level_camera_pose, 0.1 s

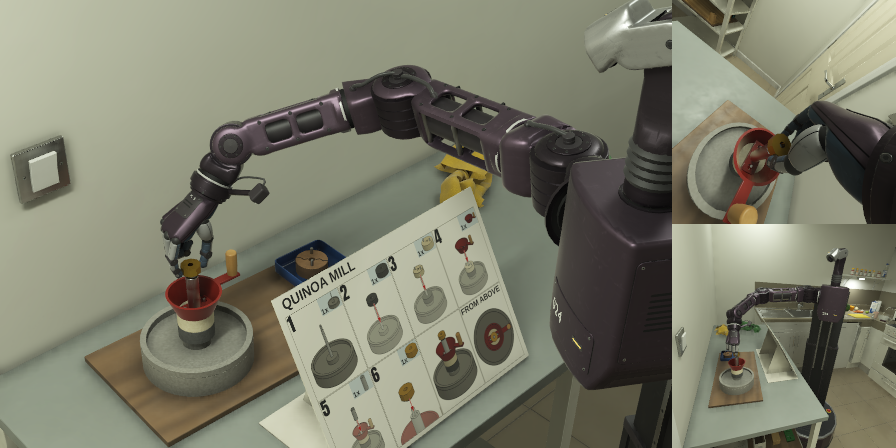R -216 975 1305, 1 100 1, -80 1 -60, 17, tips 13 19 105, 12 61 106, 6 36 62, -8 34 55, -18 33 50. Base. Camera 1175, 0 57 82, 100 -1 0
R446744576501600501420501440017t500500500i500500500m500500500r500500500l500500500 B500500500

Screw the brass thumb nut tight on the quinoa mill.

R446744576500600500437500423001t501511497i502488497m500500498r500500498l500500498
